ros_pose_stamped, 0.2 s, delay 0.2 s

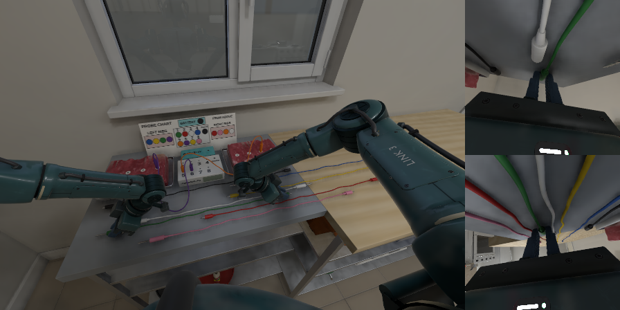R 448 -299 15, 0 -76 -65, 100 0 -1, 14. L 450 260 16, 0 71 -70, -100 0 1, 14. Base. Head -14 39. Camera 111 -21 515, 75 -19 -63, -25 -97 0
right_pose: {position: {x: 0.4484, y: -0.2989, z: 0.0155}, orientation: {x: 0.643, y: 0.643, z: -0.296, w: 0.292}}
right_gripper: {position: 0.0139}
left_pose: {position: {x: 0.4500, y: 0.2599, z: 0.0156}, orientation: {x: -0.651, y: 0.653, z: 0.275, w: 0.271}}
left_gripper: {position: 0.0136}
base: {forward: 0.0000, left: 0.0000, turn_left: 0.000}
head: {pan: -0.249, tilt: 0.679}

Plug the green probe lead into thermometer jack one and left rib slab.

right_pose: {position: {x: 0.4484, y: -0.2989, z: 0.0144}, orientation: {x: 0.642, y: 0.644, z: -0.297, w: 0.290}}
right_gripper: {position: 0.0000}
left_pose: {position: {x: 0.4499, y: 0.2599, z: 0.0146}, orientation: {x: -0.649, y: 0.657, z: 0.272, w: 0.270}}
left_gripper: {position: 0.0000}
base: {forward: 0.0000, left: -0.0001, turn_left: 0.000}
